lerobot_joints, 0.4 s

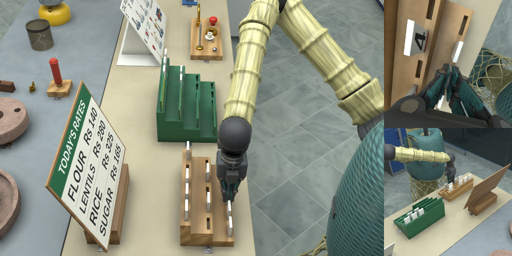R joints 127 30 66 130 -67 -68 -13, 495 -4 68, -1 1 -100, -98 -20 0, 6. Torso joints 474. Camera 459 763 1027, 14 -72 -68, -98 -21 2
{"j1.pos": 126.5, "j2.pos": 30.3, "j3.pos": 65.9, "j4.pos": 130.4, "j5.pos": -67.1, "j6.pos": -67.7, "j7.pos": -12.9, "grip.pos": 6, "t1.pos": 473.6}

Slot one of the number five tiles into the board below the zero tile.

{"j1.pos": 129.0, "j2.pos": 31.7, "j3.pos": 68.6, "j4.pos": 129.0, "j5.pos": -62.6, "j6.pos": -71.1, "j7.pos": -15.3, "grip.pos": 0, "t1.pos": 474.7}
